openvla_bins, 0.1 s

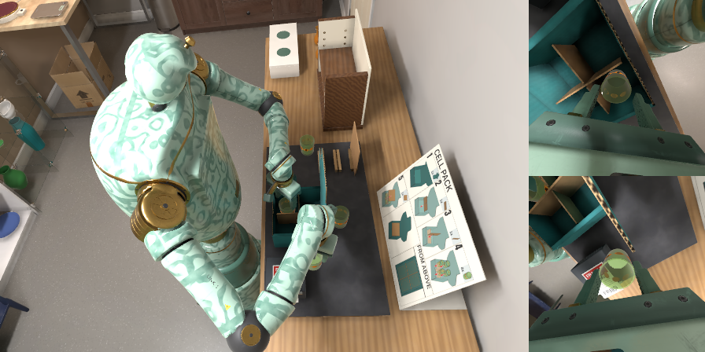R 140 222 1025, 9 55 83, 92 26 -27, 56. L 73 82 1226, 13 58 81, -69 -54 49, 60. Base. Camera 1158, -12 -57 -81

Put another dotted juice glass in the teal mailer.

119 115 138 128 136 138 118 129 117 124 126 124 123 139 128 128 128
